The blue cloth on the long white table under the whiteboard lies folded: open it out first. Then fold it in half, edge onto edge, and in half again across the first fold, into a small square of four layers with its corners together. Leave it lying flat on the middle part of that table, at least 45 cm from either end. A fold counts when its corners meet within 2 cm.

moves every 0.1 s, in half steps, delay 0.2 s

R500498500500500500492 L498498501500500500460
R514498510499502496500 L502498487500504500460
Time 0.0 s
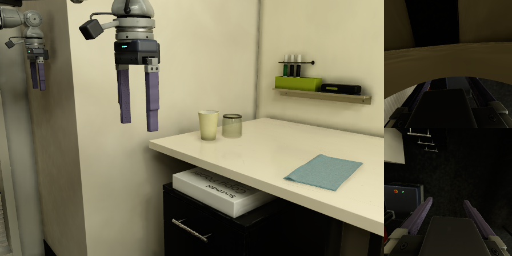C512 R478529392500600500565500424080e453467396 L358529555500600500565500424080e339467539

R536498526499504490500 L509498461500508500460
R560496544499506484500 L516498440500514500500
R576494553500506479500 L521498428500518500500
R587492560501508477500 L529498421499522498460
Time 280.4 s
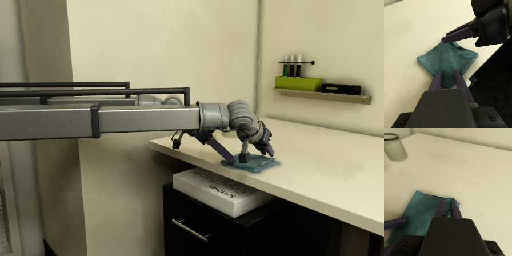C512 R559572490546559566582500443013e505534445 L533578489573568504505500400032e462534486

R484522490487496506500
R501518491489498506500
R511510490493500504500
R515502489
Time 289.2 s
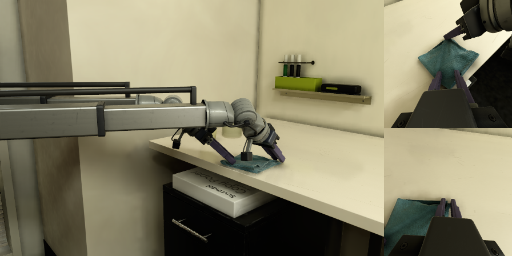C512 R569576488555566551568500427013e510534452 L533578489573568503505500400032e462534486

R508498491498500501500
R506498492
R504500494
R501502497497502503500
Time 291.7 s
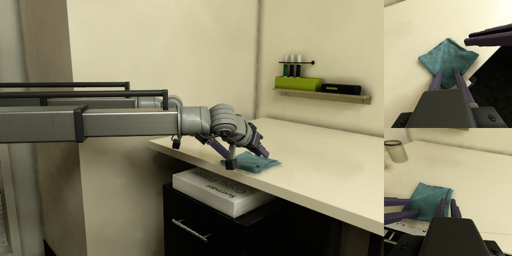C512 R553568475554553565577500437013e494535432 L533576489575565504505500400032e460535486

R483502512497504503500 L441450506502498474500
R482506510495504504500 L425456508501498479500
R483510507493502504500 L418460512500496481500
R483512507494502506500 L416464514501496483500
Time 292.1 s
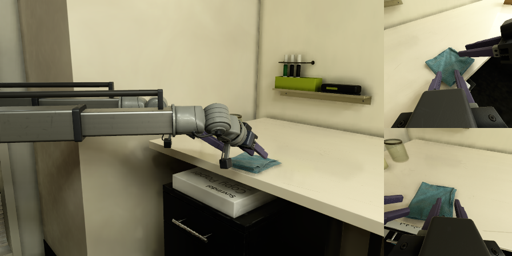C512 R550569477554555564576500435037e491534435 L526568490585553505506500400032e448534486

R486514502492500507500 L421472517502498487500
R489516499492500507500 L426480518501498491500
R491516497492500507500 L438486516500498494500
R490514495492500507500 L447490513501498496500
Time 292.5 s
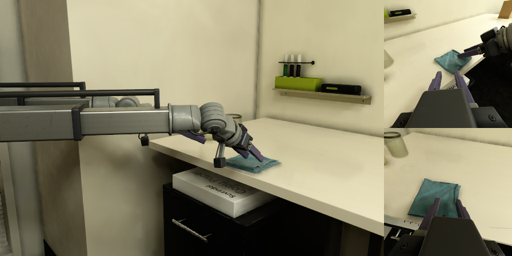C512 R547572478553560560575500434040e489534438 L509561493590542507508500400032e427534487

R492510494494500506500 L458492512
R492508496495500504500 L463494510499498498500
R492508496495500504500 L470496510
R493506498495500504500 L475496508
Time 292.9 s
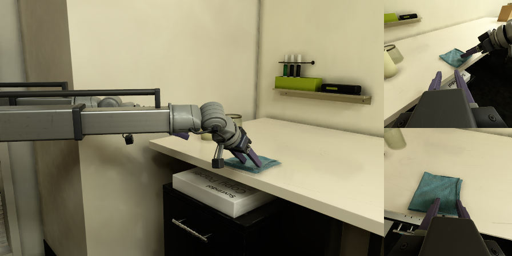C512 R546576477550566557575500434040e489534439 L498559496592539508509500400032e415534489

hold
L492496502
R498496501502500499500 L487496504
R498492501503500497500 L473494507501500497500
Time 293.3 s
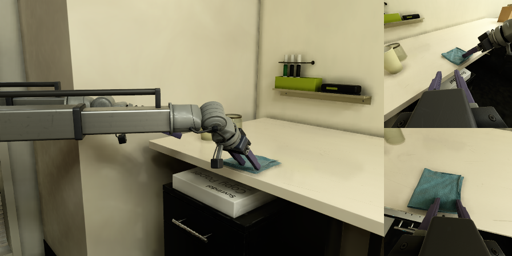C512 R545577477548568555575500434040e489534439 L493559497592539509510500400032e410534490

R498484501504500494500 L461492510
R500478500508500493500 L456490512501500496500
R504472507512500492500 L458492514
R509468516513500489500 L463496510
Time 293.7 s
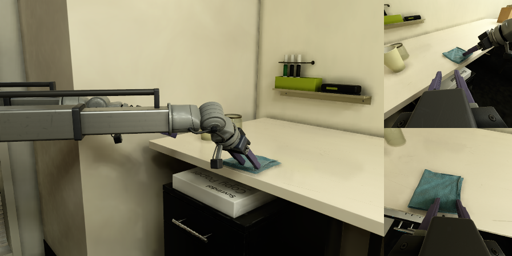C512 R545576477550566556575499434040e488534438 L488558498592538509510500400032e405534491

R512470519511500490500 L473498507
R512474519510500491500 L483498506
R508482512 L492498502
L498498501500500500500
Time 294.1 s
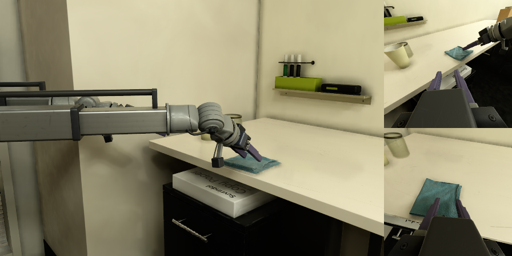C512 R547571479554558561575500434040e488534438 L480558500593537509510500400032e398534493

L498498501
hold
hold
hold
R489496491500504500500 L498498501500500500540
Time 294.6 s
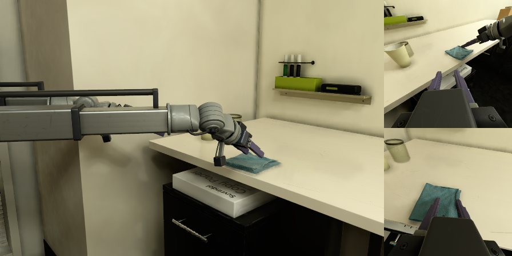C512 R548569480555555563575500434040e488534438 L480558501593537509510500400032e397534493

R477498482500510500500 L498498501500500500540
R471502476496512501500 L498496501500500500540
R472510478493510504500 L498496501500500500540
R480520483490506509500 L498496501500500500540
R489526493489504512500 L498498501500500500533
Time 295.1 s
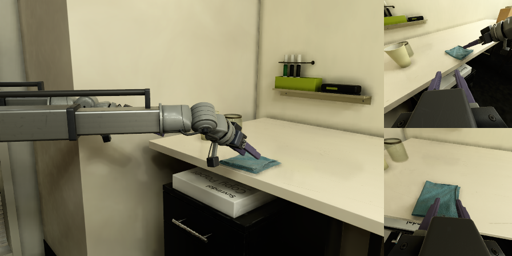C512 R544570477558556559571500430040e483534437 L480558501593537509510500400038e397534493

R495526497489502512500
R498520501490500509500
R498514501492498507500
R498510501494500506500
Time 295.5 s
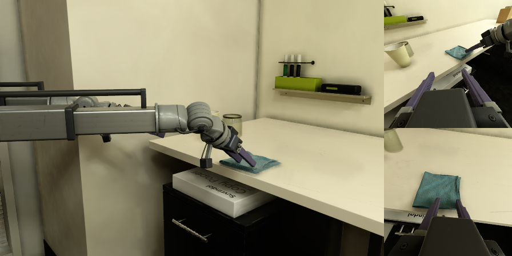C512 R541575475556564553569500427040e482534439 L480558501592537509510500400074e397534493

R498504501
R498498501500500500500
R498486501504500494500
R501474504510500491500
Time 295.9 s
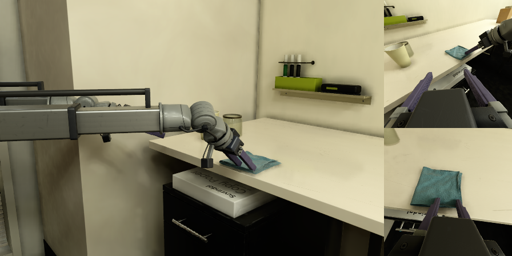C512 R541578475553568550569500428040e483534440 L480558501593537509510500400080e397534493

R512464517515500487500
R528462533514500485500
R542474552
R549490560
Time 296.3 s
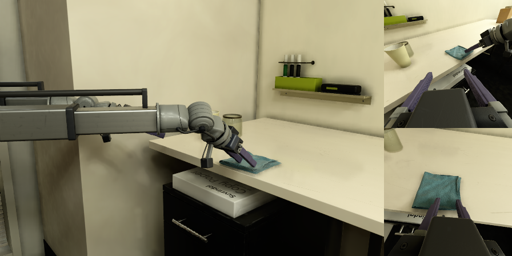C512 R543574476557562554569500428040e482534439 L480558501592537509510500400080e397534493

R547508554495500504500
R539520544490500509500
R523524524489500512500
R505520509491500511500
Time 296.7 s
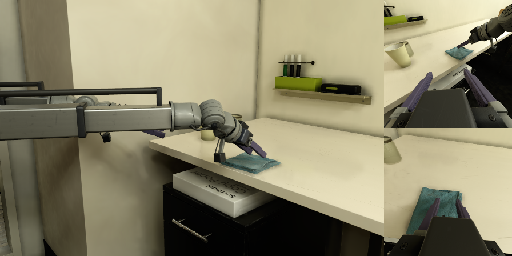C512 R553573488558560555569499428040e494534451 L480558501592537509510500400080e397534493

R498514501492500509500 L498496501
R497510499494500506500
R498504501
hold
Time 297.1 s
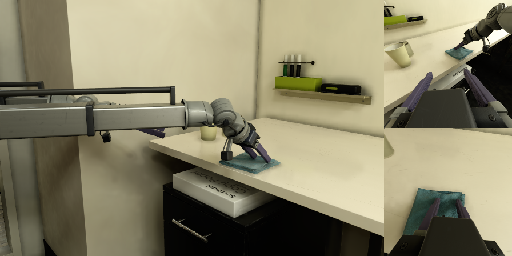C512 R555577490554567551569500428040e497534453 L480558501592537509510500400080e397534493

hold
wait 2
R508498491
R519498479
R531500467500502500500
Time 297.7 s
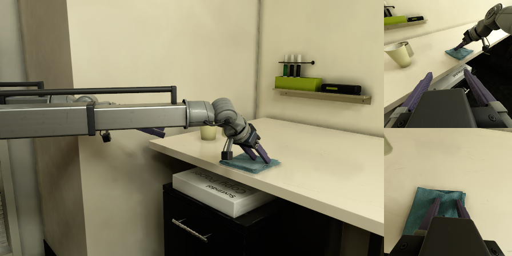C512 R556578490553568550569500428040e498534453 L480558501593537509510500400080e397534493

R538498462500504500500
R541498457
R544498454500504500500
R543498457
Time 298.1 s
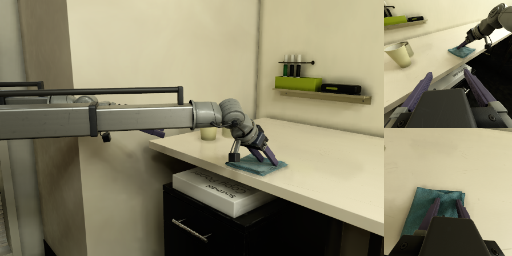C512 R561578485553569550568500427040e503534449 L480558501593537509510500400080e397534493

R541498459500504500500
R534498464
R529498472
R522498478498502501500
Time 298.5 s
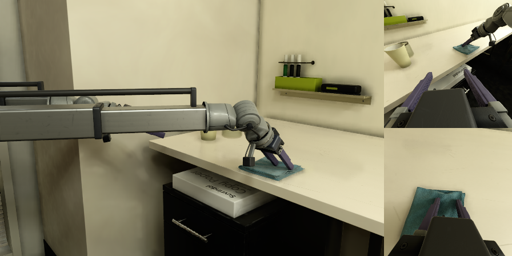C512 R570578476554568548566500425040e511534442 L480558501593537509510500400080e397534493

R517498482
R511498488
R504496494500500500500
R499488498504500494500
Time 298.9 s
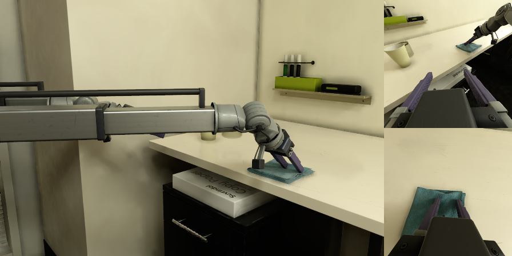C512 R575578470555569547565500424040e516534438 L480558501593537509510500400080e397534493

R499478498508500491500
R497462499514500485500
R490448495519502479500
R470444485518508477500
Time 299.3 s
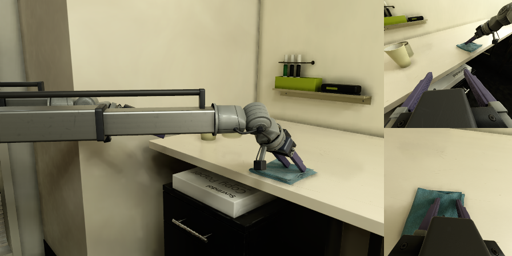C512 R576576470557565549565500424040e515535437 L480558501593537509510500400080e397535493

R451448478516514478500
R442460477512516484500
R442474477508518491500
R451486480503516495500
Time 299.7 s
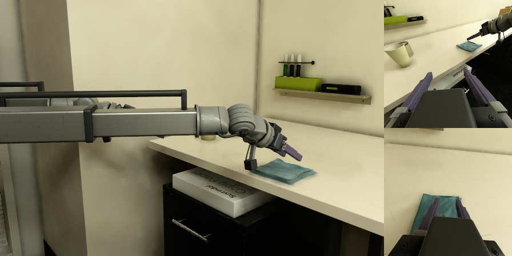C512 R570566467568550553561500421040e502534432 L480558501593537509510500400080e397534493

R462492485501512497500
R479496492
R491498499500502500500
hold
